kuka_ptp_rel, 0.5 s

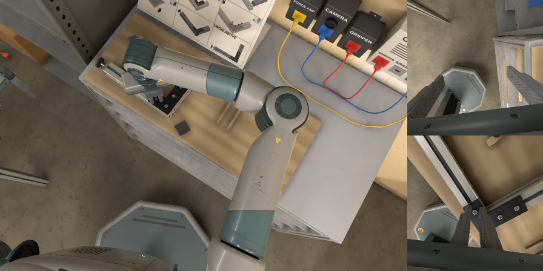R joints 89 16 -85 100 -91 95 -120, 565 2 917, 0 0 -100, 40 -92 0, 16. L joints 90 64 -62 131 -71 111 -45, 421 332 1040, 0 0 -100, 91 -42 0, 128. Torso joints 640. Base. Camera 240 -182 1867, 24 2 -97, 15 -99 1

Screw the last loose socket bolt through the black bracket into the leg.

R: PTP_REL {A1 0.00, A2 -0.07, A3 0.04, A4 -0.20, A5 0.10, A6 0.02, A7 -34.92}
R: GRIP(0.0)
